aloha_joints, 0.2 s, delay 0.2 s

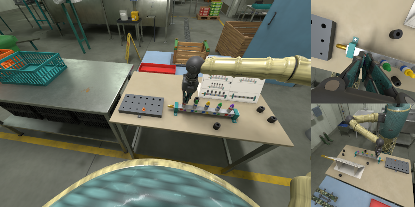R joints 105 40 72 114 98 78 -109, 665 -98 92, 0 1 -100, 0 -100 -1, 6. Torso joints 642. Base. Camera 128 11 619, 66 10 -74, 15 -99 0
[1.839, 0.704, 1.252, 1.988, 1.703, 1.353, -1.901, 0.05, 0.642, 0.000, 0.000, 0.000]

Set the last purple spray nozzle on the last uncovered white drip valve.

[1.839, 0.703, 1.252, 1.988, 1.703, 1.352, -1.900, 0.25, 0.642, 0.000, 0.000, 0.000]
